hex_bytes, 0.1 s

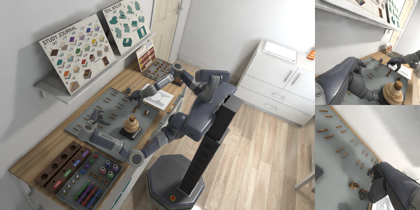R 17 1211 1204, 6 99 15, -89 -2 46, 36, tips 15 12 124, 15 83 125, 6 43 75, -10 40 67, -21 39 60. L -159 1076 914, 59 63 51, 56 14 -82, 59, tips 15 3 124, 15 -97 126, 6 -44 74, -10 -41 66, -21 -40 59. Base. Camera 1321, 11 70 70, 99 -15 0

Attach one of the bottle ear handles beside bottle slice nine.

80A7FD858800800800C688008148018007C980080080080080080080080080080080080080080080080062A800800800800800800800800800800800800800800800800800800
